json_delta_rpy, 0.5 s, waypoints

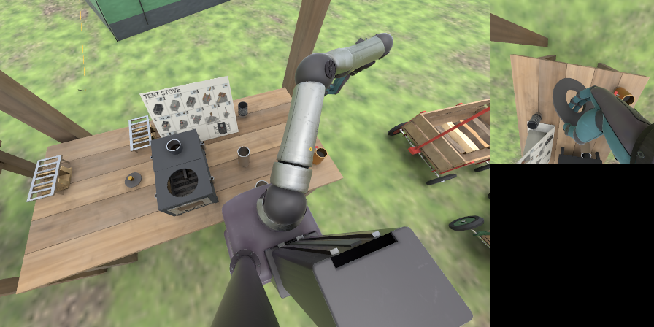R 514 -386 278, 45 79 -42, -21 -37 -91, 28, tips 15 29 123, 23 72 125, 7 71 125, -10 43 56, -22 42 51. Base. Camera 1 132 802, 41 -14 -90, -32 -95 0

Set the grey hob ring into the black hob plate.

{"arm": {"position": {"x": 0.6, "y": 1.9, "z": 6.0}, "rotation": {"roll": -0.2, "pitch": 0.2, "yaw": 0.1}, "grip": 0.14, "thumb": {"thumb_x": 2.6, "thumb_y": 20.0, "thumb_z": -7.0}, "index": {"index_x": -0.4, "index_y": -8.6, "index_z": -1.9}, "middle": {"middle_x": -0.8, "middle_y": -15.2, "middle_z": -5.7}, "ring": {"ring_x": -0.1, "ring_y": 0.3, "ring_z": -0.1}, "little": {"little_x": 0.4, "little_y": 0.0, "little_z": -0.1}}, "base": {"forward": -0.3, "left": 0.5, "turn_left": 0.0}}
